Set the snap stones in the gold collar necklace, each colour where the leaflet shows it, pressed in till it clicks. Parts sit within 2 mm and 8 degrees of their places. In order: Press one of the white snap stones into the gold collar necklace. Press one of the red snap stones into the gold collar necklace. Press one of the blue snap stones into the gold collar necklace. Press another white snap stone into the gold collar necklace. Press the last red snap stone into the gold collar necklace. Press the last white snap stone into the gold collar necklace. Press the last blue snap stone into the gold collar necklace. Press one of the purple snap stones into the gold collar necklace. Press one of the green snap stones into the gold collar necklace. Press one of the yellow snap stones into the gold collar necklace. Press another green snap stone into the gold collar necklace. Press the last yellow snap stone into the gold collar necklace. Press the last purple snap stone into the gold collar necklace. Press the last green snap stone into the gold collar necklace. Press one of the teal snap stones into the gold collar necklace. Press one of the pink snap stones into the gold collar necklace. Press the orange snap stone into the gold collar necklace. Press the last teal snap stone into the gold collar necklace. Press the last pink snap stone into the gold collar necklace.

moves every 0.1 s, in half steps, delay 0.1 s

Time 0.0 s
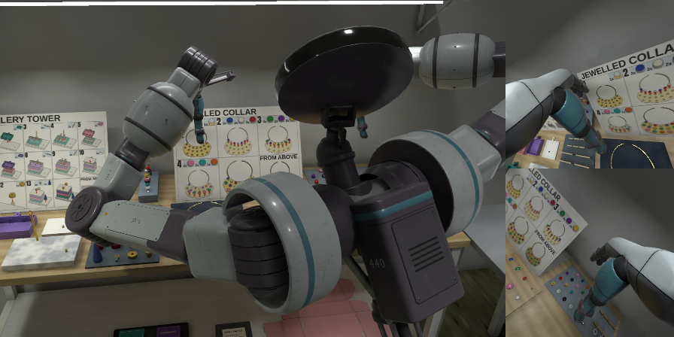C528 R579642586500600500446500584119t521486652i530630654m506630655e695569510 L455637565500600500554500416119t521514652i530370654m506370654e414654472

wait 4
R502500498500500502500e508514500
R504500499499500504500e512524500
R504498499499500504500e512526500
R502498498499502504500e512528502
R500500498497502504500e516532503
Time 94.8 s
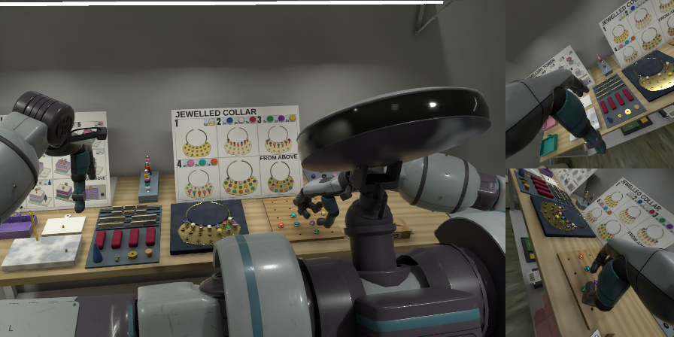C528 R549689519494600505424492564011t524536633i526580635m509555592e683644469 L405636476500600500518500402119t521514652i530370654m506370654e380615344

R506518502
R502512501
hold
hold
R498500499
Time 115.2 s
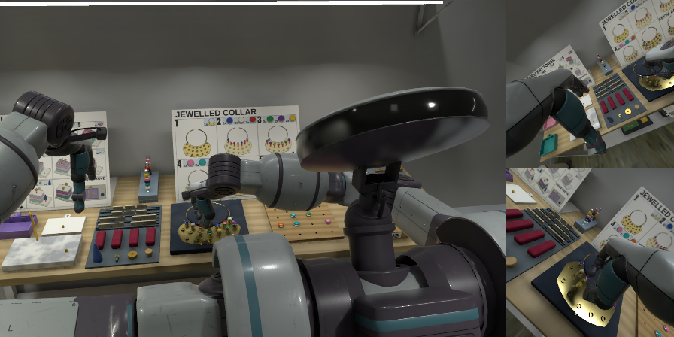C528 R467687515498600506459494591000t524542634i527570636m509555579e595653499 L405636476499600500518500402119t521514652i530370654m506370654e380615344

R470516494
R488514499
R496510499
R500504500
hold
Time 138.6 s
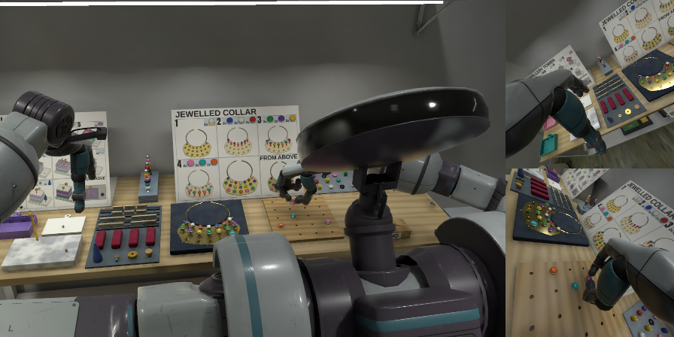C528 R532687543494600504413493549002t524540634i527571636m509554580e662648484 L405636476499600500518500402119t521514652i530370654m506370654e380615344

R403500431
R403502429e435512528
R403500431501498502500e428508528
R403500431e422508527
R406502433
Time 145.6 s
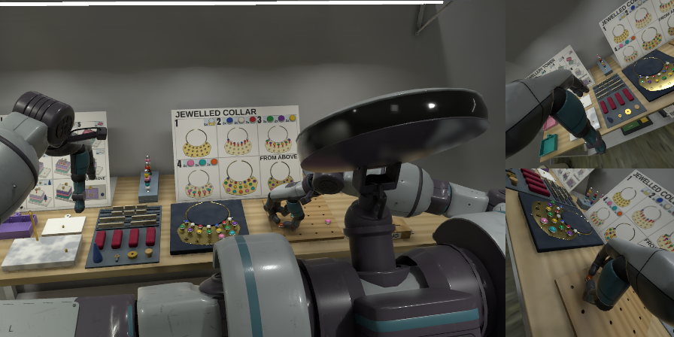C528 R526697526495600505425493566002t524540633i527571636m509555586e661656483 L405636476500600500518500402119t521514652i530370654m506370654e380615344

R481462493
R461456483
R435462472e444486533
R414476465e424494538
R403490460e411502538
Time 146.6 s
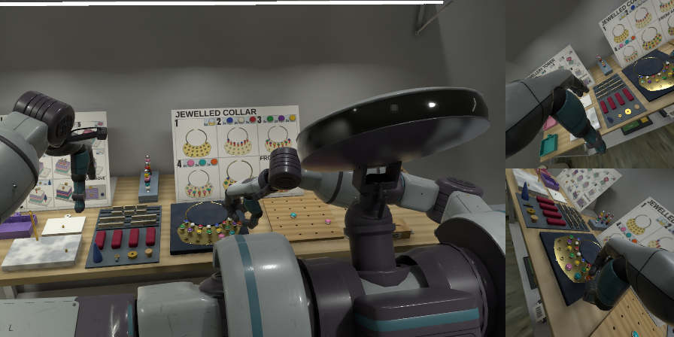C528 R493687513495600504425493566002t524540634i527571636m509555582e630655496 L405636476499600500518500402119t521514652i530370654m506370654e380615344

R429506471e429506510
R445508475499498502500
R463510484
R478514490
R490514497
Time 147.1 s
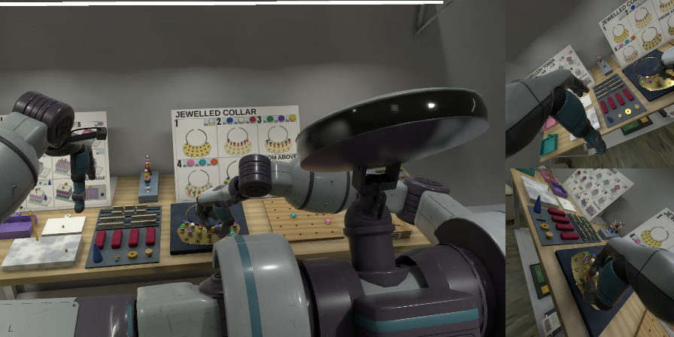C528 R476688506495600504424493565002t524540634i527571636m509554582e613656498 L405636476499600500518500402119t521514652i530370654m506370654e380615344

R498510499
R500504500
R500502500
hold
hold
R500502500
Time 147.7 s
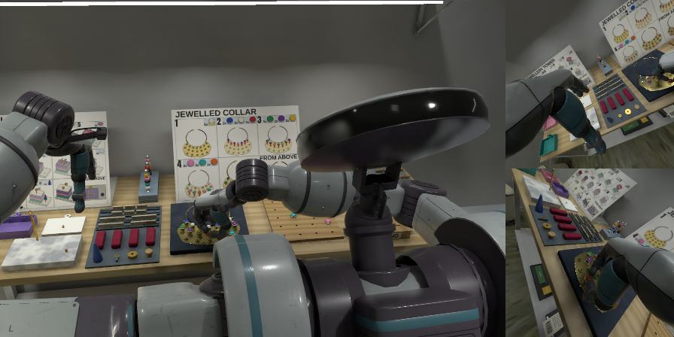C528 R475690505494600504424493565002t524540634i527571636m509555582e612658498 L405636476500600500518500402119t521514652i530370654m506370654e380615344

R502506501500502500500
R501510502
R500512500
R500514500
R500514500
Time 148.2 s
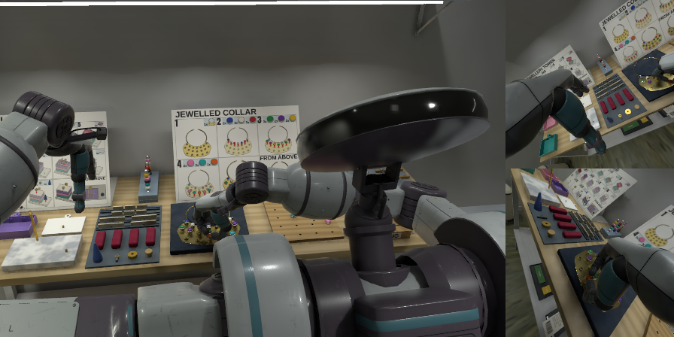C528 R475692505494600504425493566002t524540634i527571636m509555582e612659497 L405636476500600500518500402119t521514652i530370654m506370654e380615344

R500512500
R500514500t501504498
R500516500t501505498i501496498m500501499
R499500502t501506498i501495498m500501498
Rm500501497
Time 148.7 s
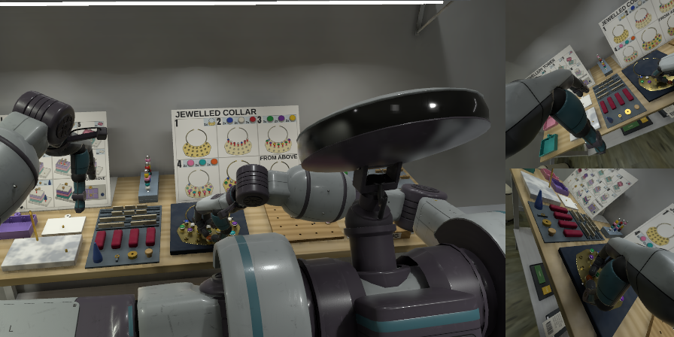C528 R475694505494600504425492566003t524540633i527571635m509555582e612661497 L406636476499600500518500402119t521514652i530370654m506370654e380615344

Rt501506497
Rt501508497i501494498
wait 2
R500500500t501506497i501495497
R501496498t500503499i500498499
R500486500t500499500i500501500
R504472501
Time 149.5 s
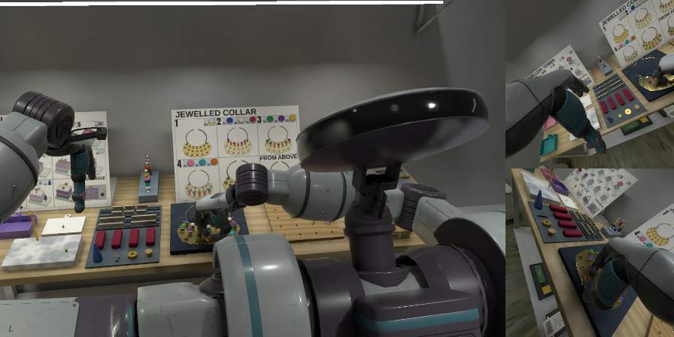C528 R475693505494600504425493566003t524540634i527571636m509556579e612660497 L405636476500600500518500402119t521514652i530370654m506370654e380615344

R524468513t500498500i500503500m500500501
R550472528500502500500t500496500i499507500m500499507
R575482543500506500500t501493500i499509499m500500507e574482495
R590490549500506500500i499508499m500500507e587484490
R598496553500506500500t500497500m500500507e593488484
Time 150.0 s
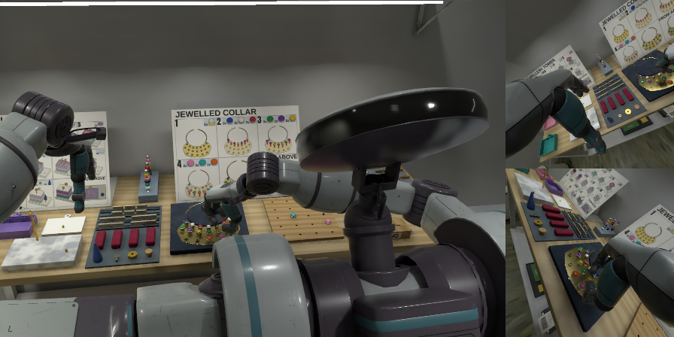C528 R484687510495600505426493567009t524536633i526578636m509555584e620657497 L405636476500600500518500402119t521514652i530370654m506370654e380615344

R598500553500506500500t500501500m500499506e593492479
R597498555500506500500t500501500e589490476
R597500555501506498500m500500502e586490473
R597500555498506499500e582488470
R596502552498506499500e579488469
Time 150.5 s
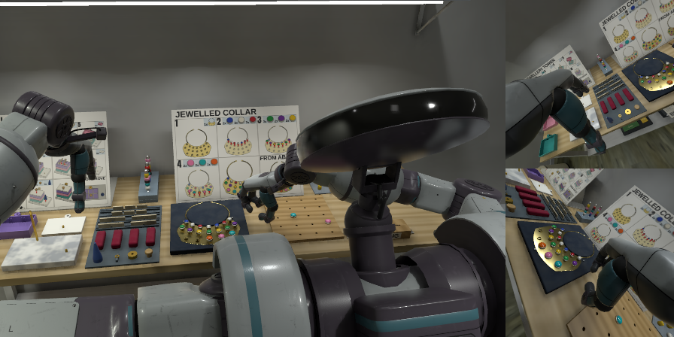C528 R507686523495600506430492571013t524534634i526582635m509554592e644654491 L405636476500600500518500402119t521514652i530370654m506370654e380615344

R592504550500506500500e573490468
R585506547501506498500e564492469
R570512539500506500500e551496472
R554520531e539500477
R532524519500502500500
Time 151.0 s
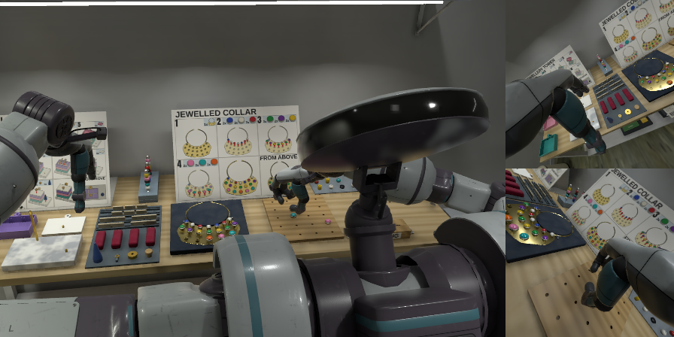C528 R530687536495600506433493574014t524534633i526582635m509555593e662652483 L405636476500600500518500402119t521514652i530370654m506370654e380615344

R518524509
R506520502
R502514501
hold
hold
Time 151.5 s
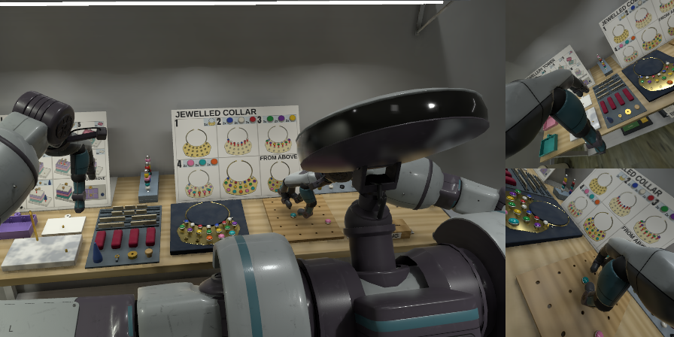C528 R537693539495600505434493575014t524534633i526582635m509555593e666653481 L405636476500600500518500402119t521514652i530370654m506370654e380615344

hold
R496512499t500503500i500497500
R496524499t500505500i501495500
R496522499
R498510501500502500500i501495500
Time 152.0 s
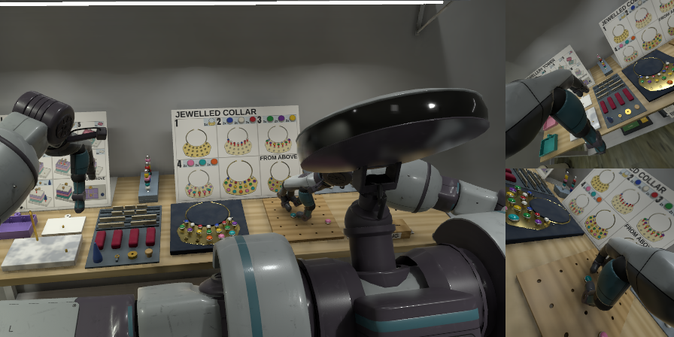C528 R536696539495600505434493575009t524537634i526579635m509555593e665655480 L405636476500600500518500402119t521514652i530370654m506370654e380615344

Ri500495501
Rt500501500
Rt500503500i500495500
Rt500504500i501494500
Rt500504500i501494500
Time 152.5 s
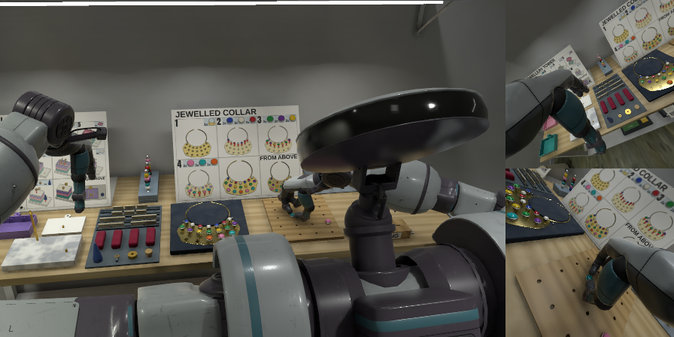C528 R536697539495600505435493576003t524540634i527572636m509555593e665656480 L405636476500600500518500402119t521514652i530370654m506370654e380615344

R500498500t500502498i500498498
Rt501505497i501496496m500500497
Rt501507496i501494495m500499496
hold
Rt500508497i501492497m500500496
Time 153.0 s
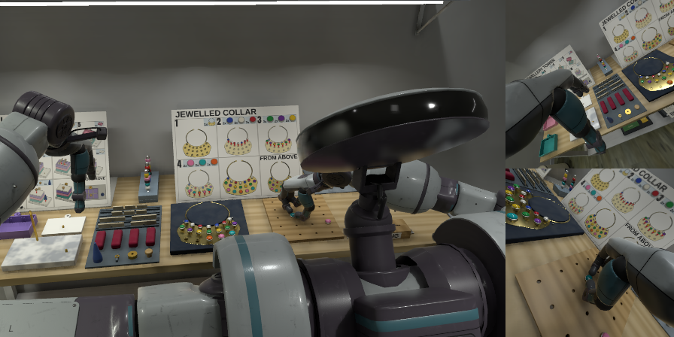C528 R536697539495600505435493576002t524540634i527571635m509554589e665655480 L405636476500600500518500402119t521514652i530370654m506370654e380615344

R500498500m500500496
R501486498m500500496
R495470497t501508496m500500496
R474458487
R449454474m500500496e461482529
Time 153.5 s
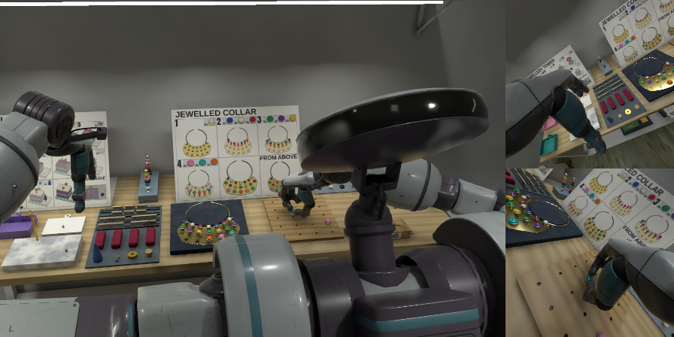C528 R535693539495600506435493576002t524540634i527571636m509554584e665654481 L405636476500600500518500402119t521514652i530370654m506370654e380615344

R422466460e438488537
R403482453m500501497e421500541
R394494449e409510540
R392498448e403512536
R392500446e400512533
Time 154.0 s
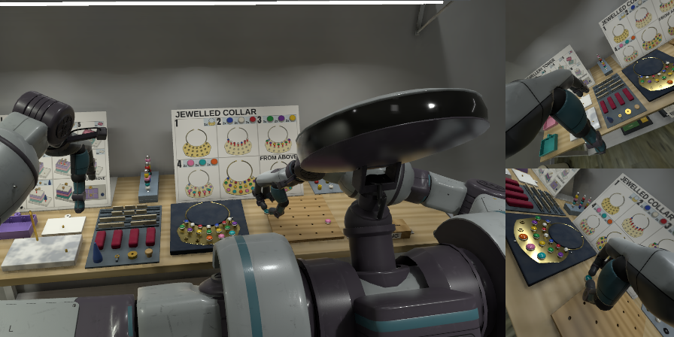C528 R513686528495600505435493576002t524540634i527571636m509555579e648653490 L405636476499600500518500402119t521514652i530370654m506370654e380615344

R394500447e397510528
R394500447500498500500e396510524
R394498447e393506519
R396502447e394506515
R403502453e400504511
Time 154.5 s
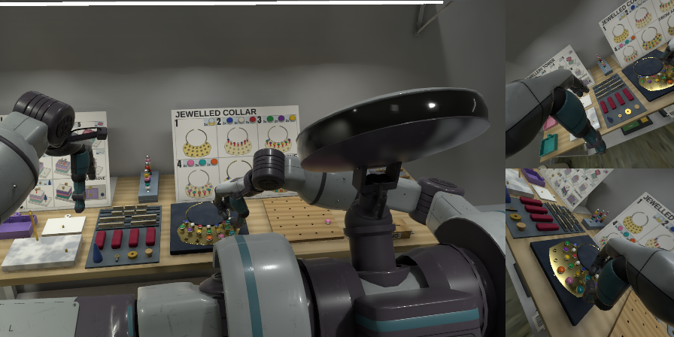C528 R485687514496600505435493575002t524540634i527571636m509555579e622656497 L405636476499600500518500402119t521514652i530370654m506370654e380615344

R416506459e414506504
R435508466e432506500
R457510476
R474514487
R489514495
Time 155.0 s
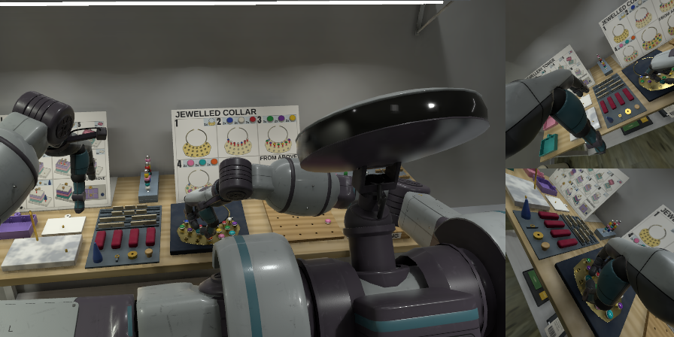C528 R468688505496600505434493575002t524540634i527571636m509555579e601657498 L405636476499600500518500402119t521514652i530370654m506370654e380615344

R496512499
R500506500
hold
hold
R500502500
R500508500
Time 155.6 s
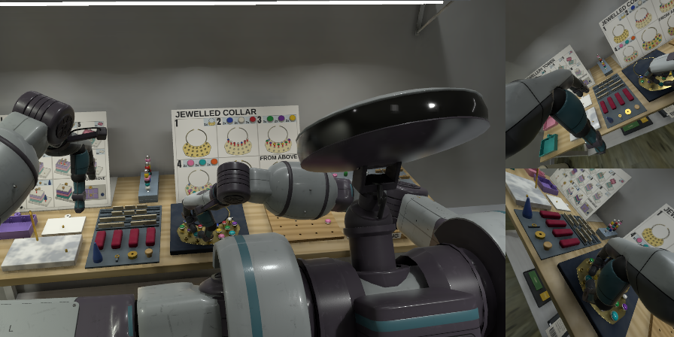C528 R467690505495600505434493575002t524540634i527571636m509555579e600659498 L405636476500600500518500402119t521514652i530370654m506370654e380615344

R500512500
R500512500
R499510502
R500512500
R500512500
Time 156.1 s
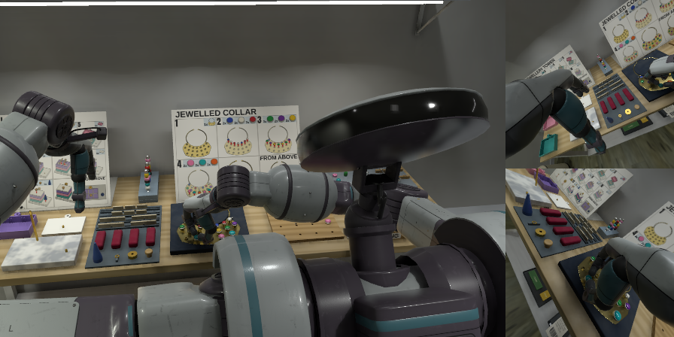C528 R467693505495600505434493575002t524540634i527571636m509555579e600660497 L405636476500600500518500402119t521514652i530370654m506370654e380615344

R500514500
R500498500
R500498500
hold
hold
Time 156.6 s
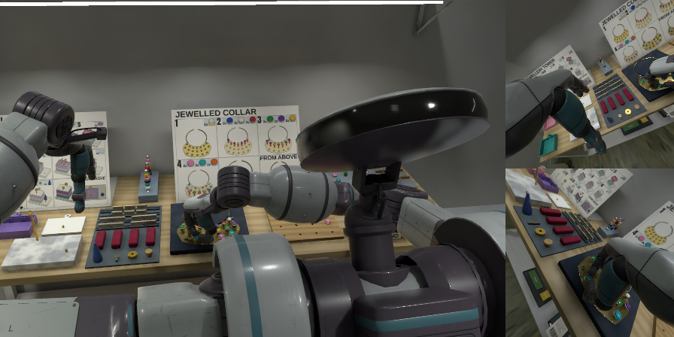C528 R467693505495600505434493575002t524540633i527571636m509555579e600661497 L405636476500600500518500402119t521514652i530370654m506370654e380615344

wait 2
R501498498t501504499i501496498
R501494498t501500500i500499500
R500482500t500499500i500501500
R506470502500502500500
R533470509500504500500t500497500i500505500m500499503
R564476517500506500500t500494500i499508499m500500507e557488503
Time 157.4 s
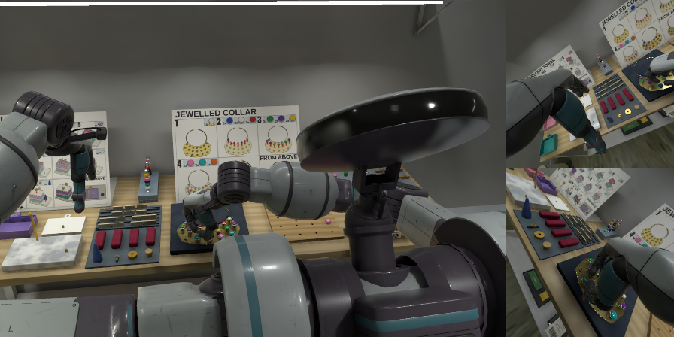C528 R468689505495600505435493576003t524540633i527572636m509555579e600659497 L405636476500600500518500402119t521514652i530370654m506370654e380615344

R590484526500506500500t500492501i499510499m500498509e585488500
R604492530500508500500t500495500i499507499m500500509e599492495
R612498532500508500500t500499500m500500506e603494488
R612500532498508499500m500501504e606496483
R612498532499510498500e605492478
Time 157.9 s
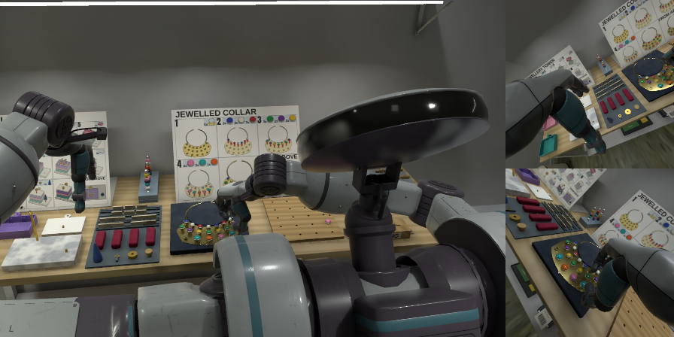C528 R490686511495600506440492579014t524533634i526582635m509554591e622658497 L405636476500600500518500402119t521514652i530370654m506370654e380615344

R612502530499510498500t500501500e603494472
R612500530500510500500e604494466
R612500532500508500500e603490463
R612500532501508498500e600486460
R612500532499510498500e597484455
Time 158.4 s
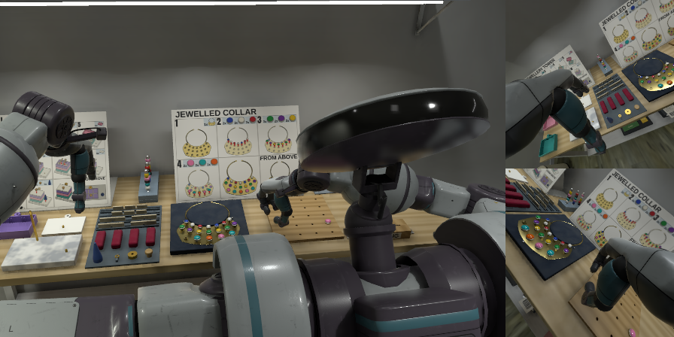C528 R521686520496600507447492584013t524535633i526582635m509554592e650656489 L405636476500600500518500402119t521514652i530370654m506370654e380615344

R612500532498510499500e594484451
R610500531498508499500e591482448
R608504529500508500500e585482444
R600504529500508500500e577482446
R585514523500508500500e560488452
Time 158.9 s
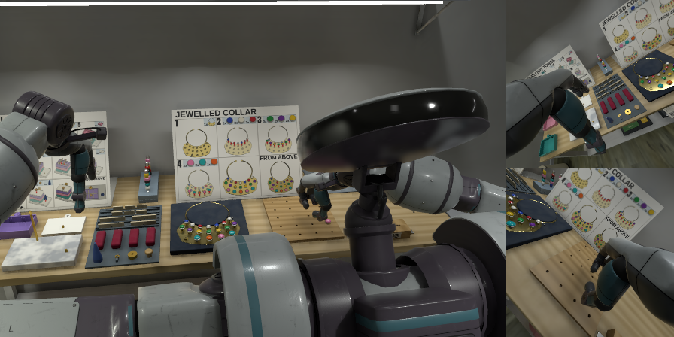C528 R550687528496600507454492588013t524535633i526582635m509554592e674652475 L405636476500600500518501402119t521514652i530370654m506370654e380615344

R565520519e546492460
R541524511501504498500
R519524505
R506522502
R501514502
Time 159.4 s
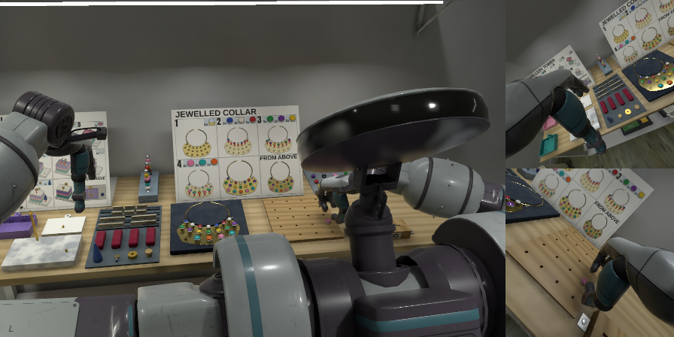C528 R562692532497600507457493590013t524535633i526582635m509554592e684650467 L405636476500600500518500402119t521514652i530370654m506370654e380615344

hold
R500502500
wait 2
R498512499t500501500i500498500
R496524499498498501500t500504500i501495500
R496522499
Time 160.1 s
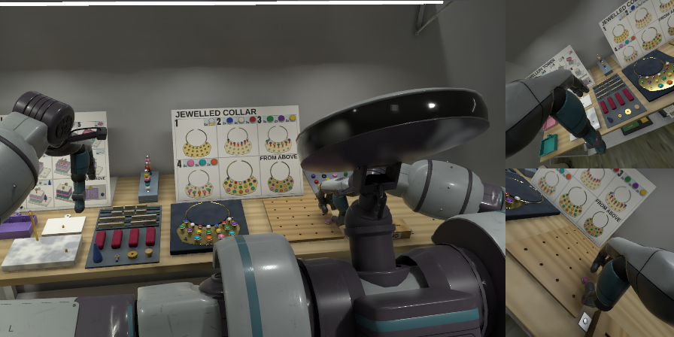C528 R562694532497600507457493590013t524535633i526582635m509554592e684651466 L405636476500600500518500402119t521514652i530370654m506370654e380615344

R500512500i501495500
Rt500502500i500495500
Ri500495500
Rt500502500i500495500
Rt500503500i501495500
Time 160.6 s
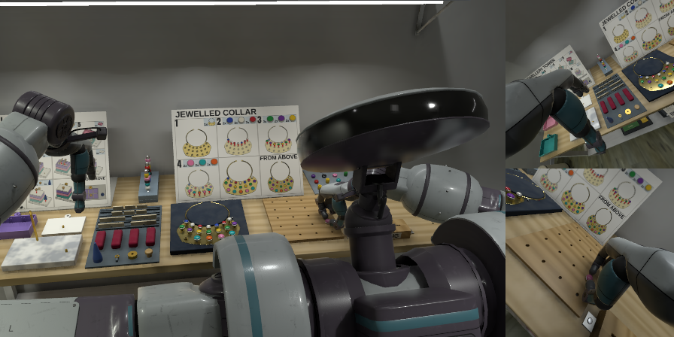C528 R562697532497600506456494590005t524539634i527575635m509554592e684653466 L405636476500600500518500402119t521514652i530370654m506370654e380615344

R500498500t500504500i500498500
Rt500501499i500499499
R500498500t501504497i501497497m500500497
Ri501496497m500499496
Rt501506498i501494498
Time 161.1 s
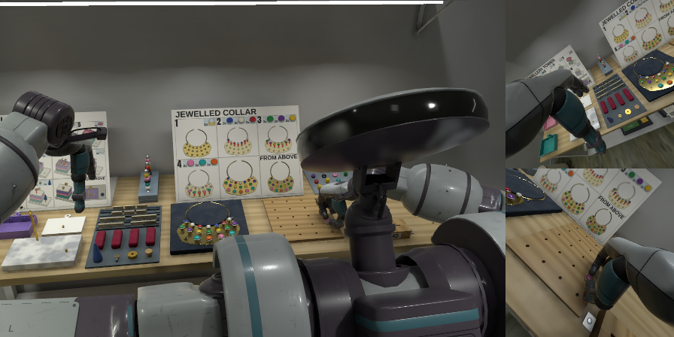C528 R562697532497600506456493590002t524540634i527572635m509555592e684653466 L405636476500600500518500402119t521514652i530370654m506370654e380615344

Rt500506498m500500496
R500498500t500507497i501493497m500500496
R498486499t500508497i501492497m500500496
R494472498m500500496
R477460494
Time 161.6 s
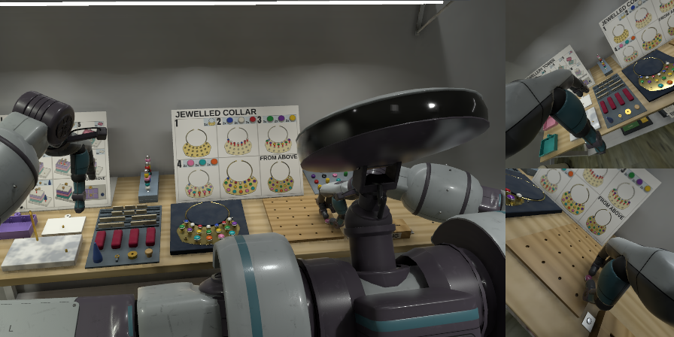C528 R562696532497600506456494590001t524540634i527571636m509554586e684652466 L405636476500600500518500402119t521514652i530370654m506370654e380615344

R454456488i502492496m500500496e465490536
R424464482e440498552
R404480479e422510560
R393492475t502508496m500501498e407518562
R389500474e401518560
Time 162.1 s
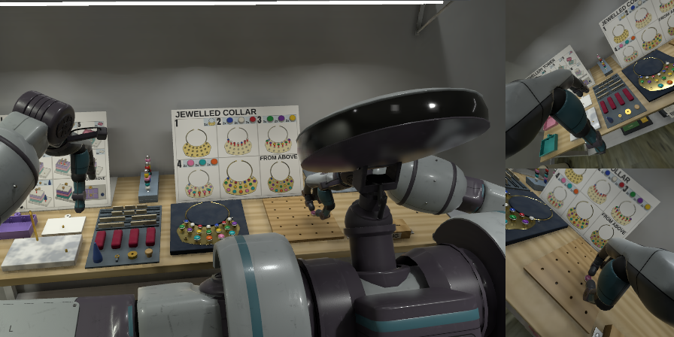C528 R550687529496600506456493590001t524541634i528571636m509554580e673652476 L405636476499600500518500402119t521514652i530370654m506370654e380615344

R391500475e398518556
R391500473e396518549
R391500473502500501500e393514544
R391500473e392512540
R391500473e389510535
